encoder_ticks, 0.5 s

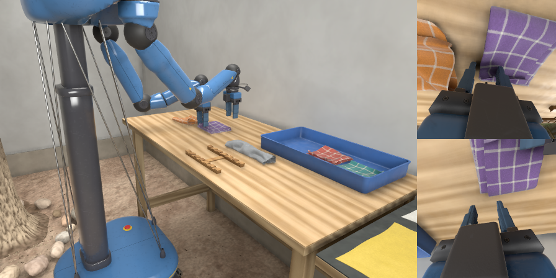R joints -18 38 75 -1 -111 -163, 621 -48 82, 3 0 -100, 0 100 0, 45. L joints -16 18 96 5 -112 18, 517 72 20, 0 -9 -100, 0 -100 9, 46. Torso joints 616. Base. Camera -330 -1277 478, 52 79 -32, 84 -54 1
1849,2481,2897,2040,785,194,45,1868,2254,3140,2107,770,2253,46,616,0,0,2048

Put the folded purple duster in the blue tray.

1849,2481,2895,2040,786,194,45,1868,2251,3130,2107,783,2252,46,616,0,0,2048
